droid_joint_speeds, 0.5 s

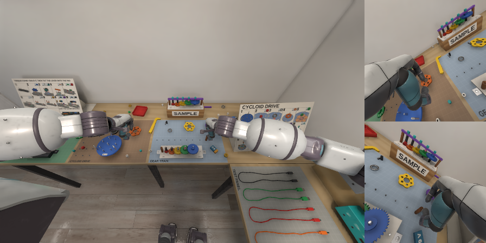R joints 68 47 -87 120 26 -70 73, 578 -88 72, -1 0 -100, 99 15 -1, 10, tips 24 36 133, 26 79 135, 9 55 92. L joints 70 86 -88 137 29 -61 80, 466 359 151, 1 0 -100, -99 -16 -1, 10, tips 24 -37 133, 26 -80 135, 9 -54 93. Torso joints 555. Base. Head 9 50. Camera 123 12 710, 64 10 -76, 15 -99 0

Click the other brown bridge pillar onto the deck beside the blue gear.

[-0.10, -0.04, -0.06, -0.12, -0.15, 0.11, 0.05, 0.92, 0.000, 0.000, 0.000, 0.000, 0.000, 0.000, 0.000, 0.000, 0.000, 0.00, 0.00, 0.00, 0.00, 0.00, 0.00, 0.00, 0.91, 0.000, 0.000, 0.000, 0.000, 0.000, 0.000, 0.000, 0.000, 0.000, 0.001, 0.000, 0.000, 0.000, 0.00, 0.00]
